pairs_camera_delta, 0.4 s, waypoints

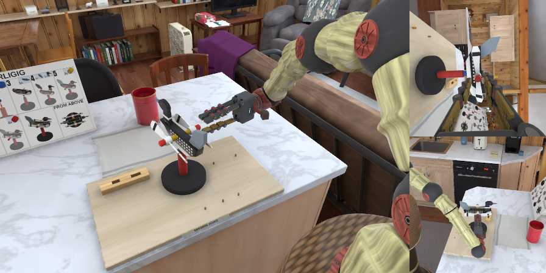R 11 -40 871, -80 38 -46, -3 -79 -61, 33. Base. Camera 692, -2 -80 -60

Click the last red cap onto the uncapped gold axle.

position x=+22 y=-21 z=-11 rotation rx=+10.1 ry=+8.3 rz=-10.5 | base forward=+0 left=+0 turn_left=+0.0
